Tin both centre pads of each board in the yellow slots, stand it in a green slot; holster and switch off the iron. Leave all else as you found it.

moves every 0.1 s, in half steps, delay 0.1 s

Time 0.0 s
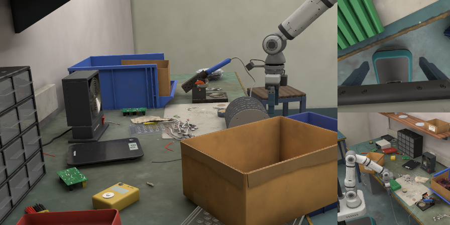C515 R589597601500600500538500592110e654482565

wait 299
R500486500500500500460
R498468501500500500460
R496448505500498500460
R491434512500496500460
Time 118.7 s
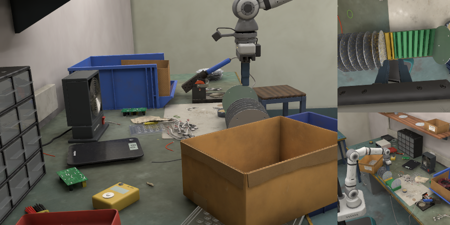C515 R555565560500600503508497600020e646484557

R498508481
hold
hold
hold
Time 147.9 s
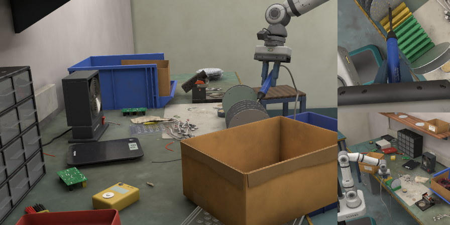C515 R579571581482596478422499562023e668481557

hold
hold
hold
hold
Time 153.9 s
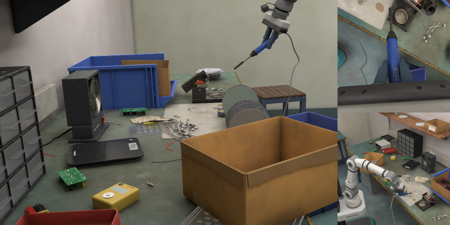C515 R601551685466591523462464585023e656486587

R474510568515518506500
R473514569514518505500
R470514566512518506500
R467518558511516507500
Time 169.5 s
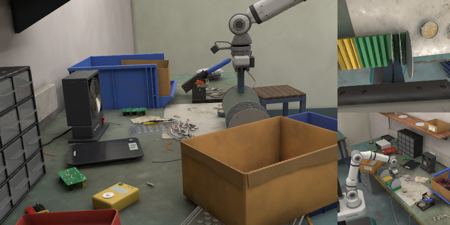C515 R558578592500600502509498600001e640485565

hold
hold
hold
hold
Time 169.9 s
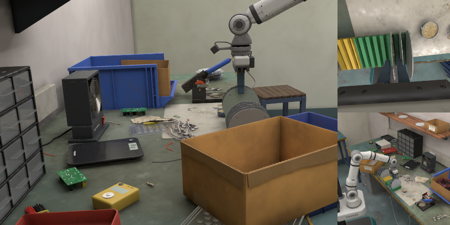C515 R558578592500600502509498600014e640485565

hold
hold
hold
hold
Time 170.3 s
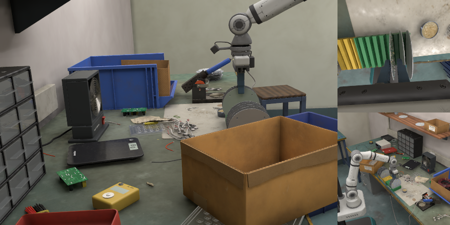C515 R558578592500600502509498600014e640485565

hold
R500484500
R501464502
R501442507
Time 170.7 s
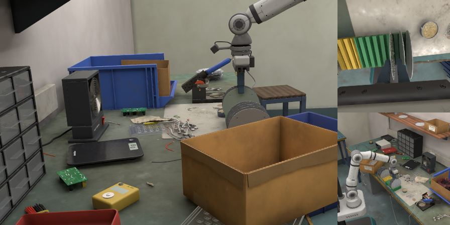C515 R558577592500600502509498600014e641485565

R500430520501498502528
R502440552506494505500
R505460582512492506500
R504480603512492506500
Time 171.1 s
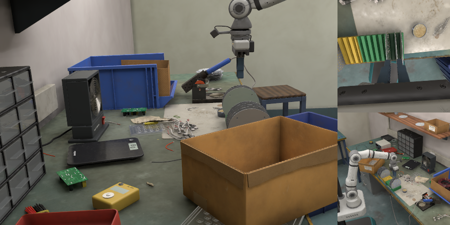C515 R558564597498600504507496600016e644484565

R503492612515490506500
R505500615516490508500
R505498615516490508500
R505498615516490508500
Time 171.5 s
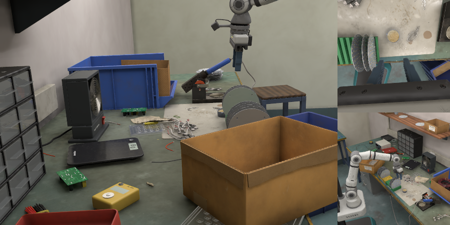C515 R560561623492599515500485599042e643485571

R502500614516490508500
R504498613517490509500
R504498616517490509500
R504498616516490508500
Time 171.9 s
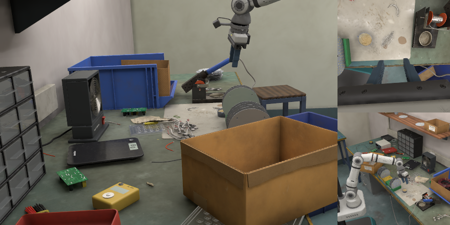C515 R560561645486596524495476597042e642487577

R502498614516490508500
R504498613515490509500
R504498613515490509500
R502498614516490508500
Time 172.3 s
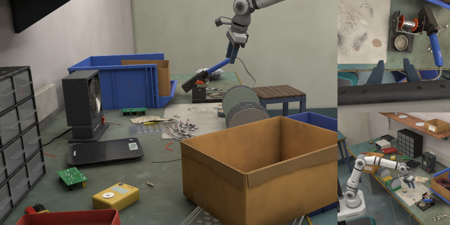C515 R562560673477592533489464592042e638491589

R503498612516490508500
R503496602516490508500
R503498589513492507500
R502498564509494505500
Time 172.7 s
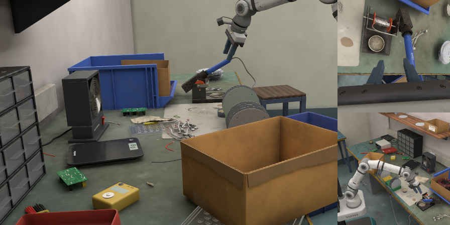C515 R562560695470586541484453587042e636497600

R501498544508496504500
R500498520
hold
hold
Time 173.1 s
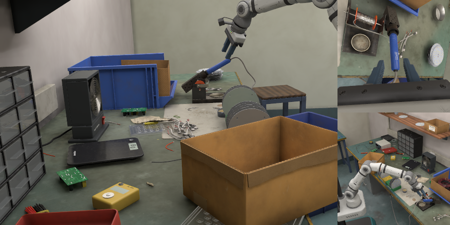C515 R562559703467584543483449585042e635499603

hold
hold
hold
hold
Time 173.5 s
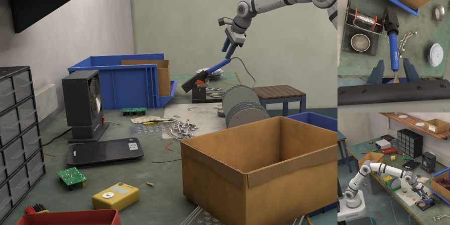C515 R562559703467584544483449584042e635499603

hold
hold
hold
hold
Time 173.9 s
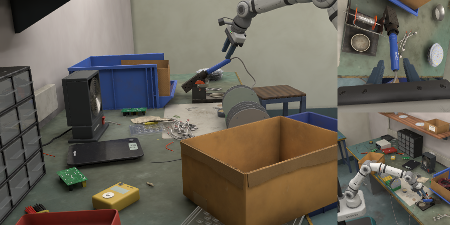C515 R562559703467584544483449584042e635499603

hold
hold
hold
hold
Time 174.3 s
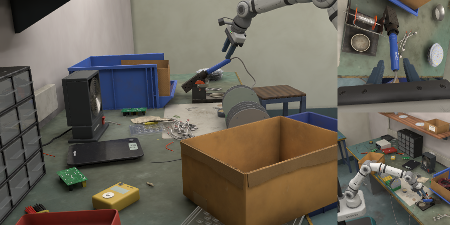C515 R562559703467584544483449584042e635499603

hold
R495508506
R490520513
R483534518
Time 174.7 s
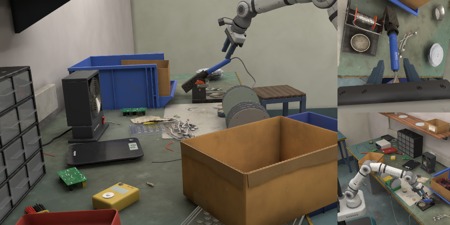C515 R562561704467584544483449584042e634500604

R482540522
R480544523
R483542523
R486534518
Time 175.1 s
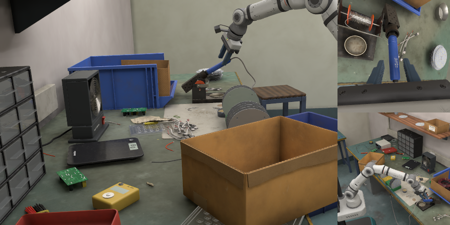C515 R558570709467584544483449585042e630505610

R491528515
R493520511
R493516508
hold
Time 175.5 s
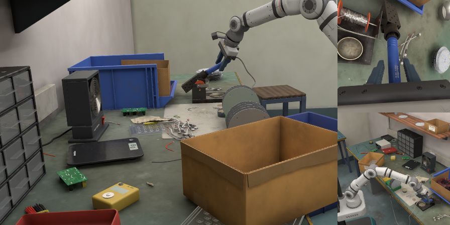C515 R556575712467584544483449584042e628509612

R498502501
R500500500500500500460
R500500500500500500460
R502500499500500500460
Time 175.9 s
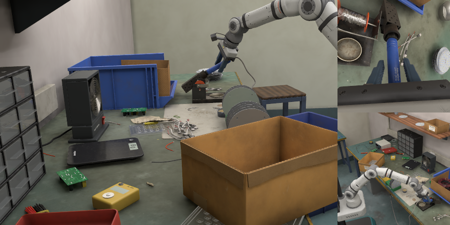C515 R555576712467584544483449584042e628509613

R502500499500500500463
hold
R500500500
hold
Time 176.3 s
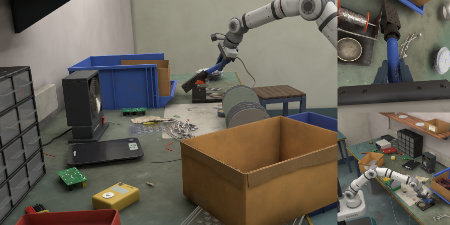C515 R555576712467583544483449584023e628509613

hold
hold
hold
hold
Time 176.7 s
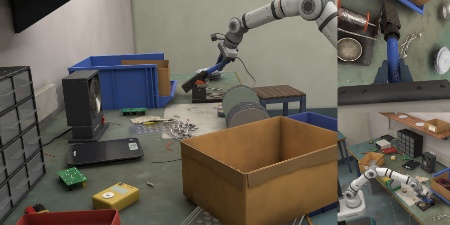C515 R555576712467584544483449584023e628509613

R512494499
R523486497
R538478496
R546472495
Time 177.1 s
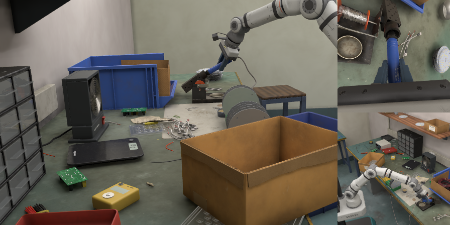C515 R559574712467583544483449584023e631506611

R562464492
R574458491
R575456490
R571462491
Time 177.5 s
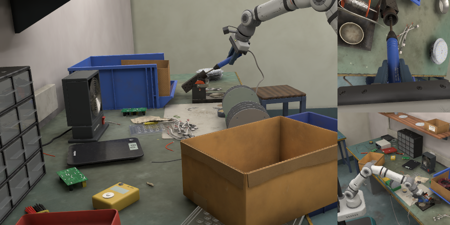C515 R570568710466583544483449584023e637500607

R555470493
R538478496
R517490499
hold
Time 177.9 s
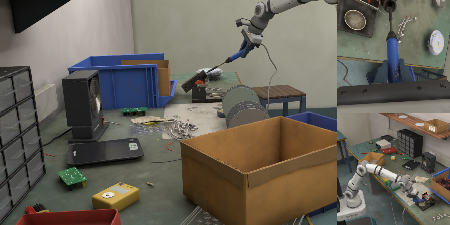C515 R582561709467583544483449584023e644495602

hold
hold
hold
hold
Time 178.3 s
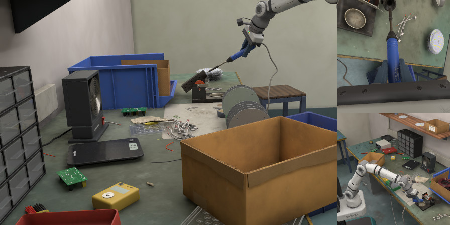C515 R583561709467584544483449584023e645495602

hold
hold
hold
hold
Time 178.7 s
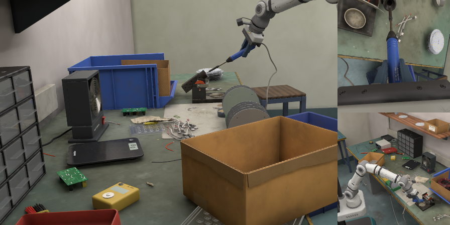C515 R583561709467584544483449584023e645495602

hold
hold
R501500484
R497502467
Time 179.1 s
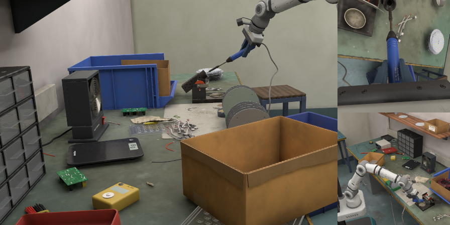C515 R583561709467584544483449584023e645495602

R495504448
R495508435
R495508431
R493508435
